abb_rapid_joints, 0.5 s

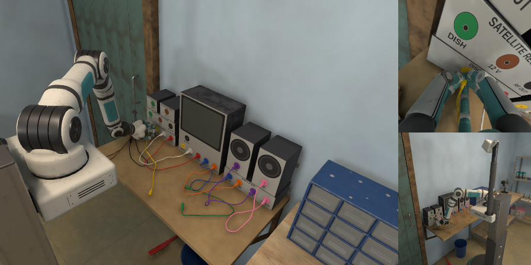R joints -45 76 86 54 -54 92, 650 367 46, 91 0 -42, -13 -95 -28, 7, tips 0 -11 147, 10 -3 146, 6 9 147, -7 11 147, -13 -5 146. Torso joints 894. Base. Camera -96 -623 853, 63 55 -55, 69 -72 7
MoveAbsJ [-45.3,76.4,85.8,53.6,-53.6,92.3], vmax, fine, tool0;
g_MoveTo 7.2;
Set_thumb [0.0,-10.5,146.5];
Set_index [10.2,-3.5,146.5];
Set_middle [6.3,9.0,146.6];
Set_ring [-7.4,11.1,146.8];
Set_little [-12.8,-4.5,146.4];
Set_torso [893.6];
Set_base [0.0,0.0,0.0];

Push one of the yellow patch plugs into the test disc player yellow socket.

MoveAbsJ [-45.1,76.6,85.5,53.4,-53.3,92.2], vmax, fine, tool0;
g_MoveTo 25.4;
Set_thumb [0.0,15.7,127.6];
Set_index [-22.9,7.6,117.4];
Set_middle [-13.7,-19.1,117.5];
Set_ring [13.6,-18.9,116.9];
Set_little [21.3,7.5,117.4];
Set_base [0.1,-0.1,0.0];
